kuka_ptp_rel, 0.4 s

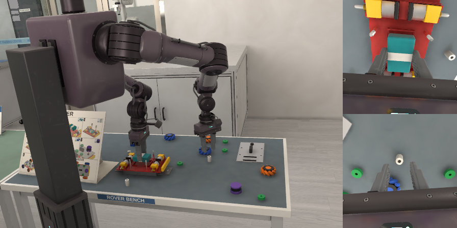R joints 74 18 -112 64 -59 -3 64, 521 -119 866, 0 0 -100, -97 26 0, 36. L joints 64 25 -109 105 -67 -30 107, 294 64 871, -3 1 -100, -88 -48 2, 43. Torso joints 885. Base. Camera -490 -967 1482, 65 69 -32, 70 -71 -9

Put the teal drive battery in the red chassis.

R: PTP_REL {A1 0.02, A2 0.09, A3 0.01, A4 0.17, A5 0.00, A6 -0.08, A7 0.06}
L: PTP_REL {A1 -0.78, A2 -0.87, A3 1.46, A4 -5.17, A5 -1.04, A6 7.37, A7 -3.20}
L: GRIP(33.5)
